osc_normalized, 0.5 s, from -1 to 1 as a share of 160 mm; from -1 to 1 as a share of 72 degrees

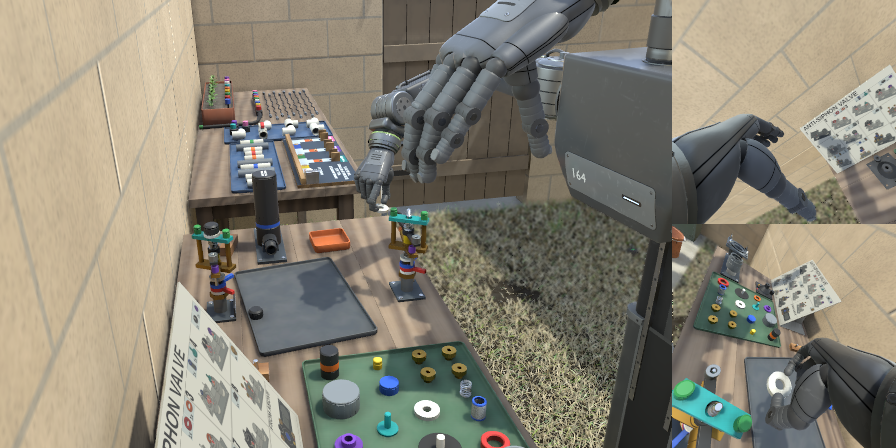R 358 -344 1055, 1 0 -100, 69 72 0, 16, tips 14 19 91, 14 57 92, 5 38 53, -9 36 47, -18 35 43. L 542 339 1390, 0 0 -100, -100 0 0, 81, tips 13 10 103, 18 -89 104, 3 -90 105, -11 -90 102, -24 -88 86. Base. Camera 758 708 1522, -26 -88 -40, -96 29 -3

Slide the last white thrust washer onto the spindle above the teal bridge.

[-0.185, -0.078, -0.001, 0.006, -0.001, 0.034, 0.98, 0.000, 0.000, 0.000, 0.000, 0.000, 0.000, 0.000, 0.000, 0.000, 0.000, 0.000, 0.000, 0.000, 0.000, 0.000, 0.000, 0.000, 0.000, 0.000, 0.000, 0.000, -1.00, 0.000, 0.000, 0.000, 0.000, 0.000, 0.000, 0.000, 0.000, 0.000, 0.000, 0.000, 0.000, 0.000, 0.000, 0.000, 0.000, 0.000, 0.000]
